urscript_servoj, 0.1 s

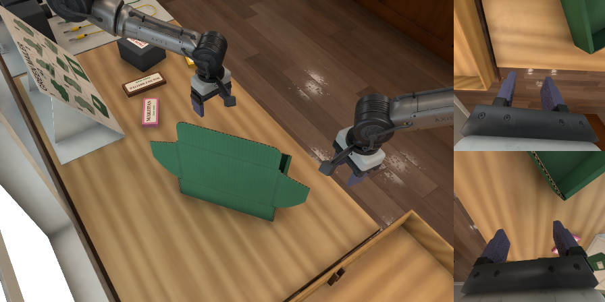R joints 13 31 -117 109 -2 -76 39, -20 -121 117, 0 0 -100, 96 -27 0, 79. L joints -37 55 -51 122 -4 -58 42, 3 282 163, 1 0 -100, -48 -88 0, 46. Torso joints 732. Base. Camera 551 313 858, -50 -33 -80, -57 82 2
servoj([0.2333, 0.5451, -2.0507, 1.9087, -0.0313, -1.3184, 0.6826]) # right
rq_move(40) # right
servoj([-0.6396, 0.9674, -0.8906, 2.1207, -0.0654, -1.0189, 0.7366]) # left
rq_move(130) # left
set_torso([0.732])
set_base([0.000, 0.000, 0.0000])

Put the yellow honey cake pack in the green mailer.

servoj([0.1893, 0.5964, -2.1419, 1.8992, -0.1481, -1.2907, 0.6790]) # right
servoj([-0.6375, 0.9632, -0.8912, 2.1176, -0.0635, -1.0251, 0.7359]) # left
set_base([0.000, 0.000, -0.0002])
